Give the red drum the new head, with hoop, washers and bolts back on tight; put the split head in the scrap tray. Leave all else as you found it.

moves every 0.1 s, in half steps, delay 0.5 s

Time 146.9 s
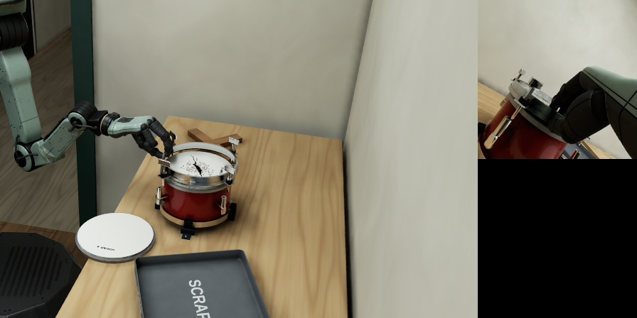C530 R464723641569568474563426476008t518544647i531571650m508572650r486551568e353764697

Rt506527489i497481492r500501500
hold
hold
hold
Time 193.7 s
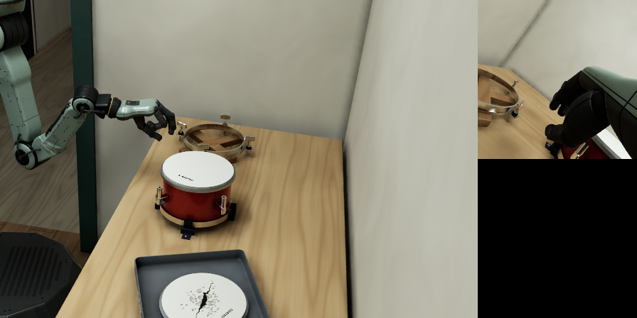C530 R461729687558581505581441507026t519533649i531579650m508579650r486549580e352765702

R513512556499492513500
R509508539499494507500
R505504521499496504500
hold
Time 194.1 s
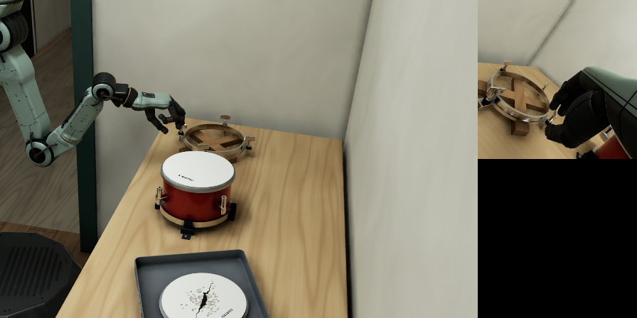C530 R465734709543590508588456517026t519533649i531579650m508579650r486549580e362763705

hold
hold
R500508500503500494500
R500516500504498487500
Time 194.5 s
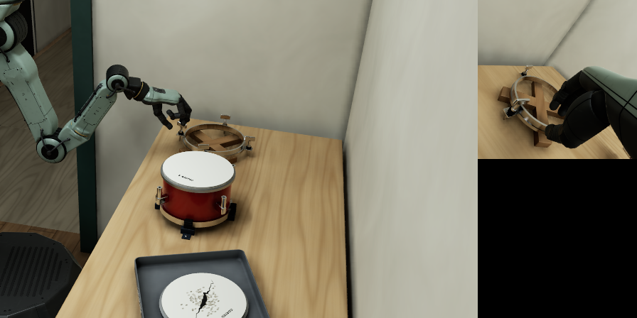C530 R468737722534594509591465524026t519533649i531579650m508579650r486549580e368761709

R501524499505498480500
R501528499507498476500
R501534499509498473500
R503538500509498470500
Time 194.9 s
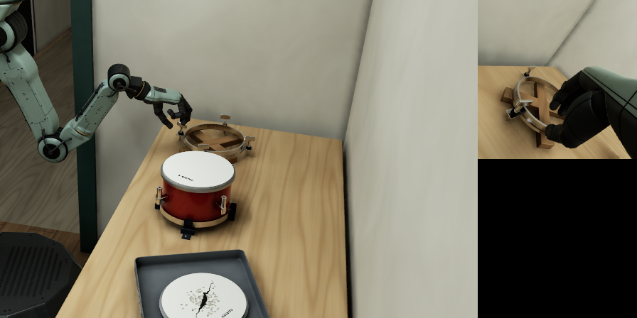C530 R468737723533594509591466525026t519533649i531579650m508579650r486549580e369761709

R508546500509500467500
R516552501509500470500
R518544504507500481500
R520532505
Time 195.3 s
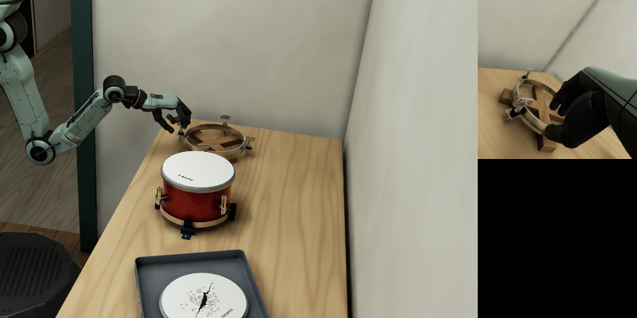C530 R469742723545589513585453525026t519533649i531579650m508579650r486549580e356764709

R514518505
R509510503
R504504501
hold
